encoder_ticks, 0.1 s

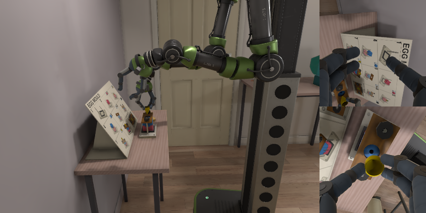R joints -23 5 88 12 -58 161, 504 -21 956, -5 -3 -100, -77 -63 6, 20, tips 0 -18 145, 12 19 146, -12 19 146. L joints 9 -20 127 15 -35 163, 508 268 1128, 55 4 -83, 83 -3 55, 39, tips 0 29 146, 12 -27 147, -12 -27 147. Torso joints 833. Camera 243 1057 1362, 16 -92 -35, -99 -16 -4
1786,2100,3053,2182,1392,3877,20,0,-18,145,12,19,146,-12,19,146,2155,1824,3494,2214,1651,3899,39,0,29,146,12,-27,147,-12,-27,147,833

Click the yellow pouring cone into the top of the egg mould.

1786,2098,3043,2186,1404,3874,5,0,-7,140,12,11,143,-12,8,142,2155,1824,3495,2215,1651,3899,39,0,29,146,12,-28,147,-12,-28,147,833
